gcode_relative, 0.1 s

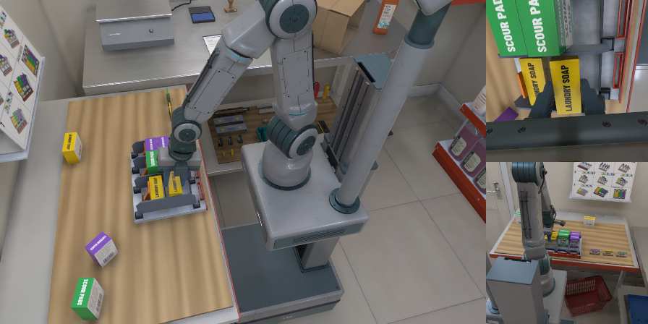R 399 9 97, 23 0 -97, -97 -1 -23, 35. Base. Camera 379 640 918, -18 -62 -77, -97 23 4

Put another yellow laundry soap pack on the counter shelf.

G91 G1 X0.1 Y-0.3 Z-2.6 A0.0 B0.0 C0.0 S25.4
